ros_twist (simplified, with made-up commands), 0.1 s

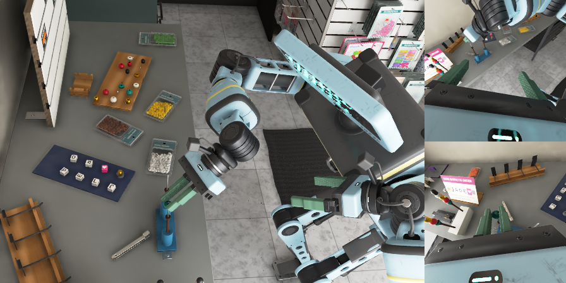R 660 95 982, 79 21 -58, 25 -97 -1, 17. L 378 191 1072, 60 -62 -50, -79 -53 -30, 110. Base. Camera 830 684 1832, -27 -64 -72, -95 28 11

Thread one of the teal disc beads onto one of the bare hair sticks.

right_twist: {linear: {x: 0.001, y: -0.002, z: -0.051}, angular: {x: 0.00, y: 0.00, z: 0.00}}
right_gripper: {position: 0.012}
left_twist: {linear: {x: 0.000, y: 0.000, z: 0.000}, angular: {x: 0.00, y: 0.00, z: 0.00}}
left_gripper: {position: 0.110}
cmd_vel: {linear: {x: 0.000, y: 0.000}, angular: {z: 0.00}}
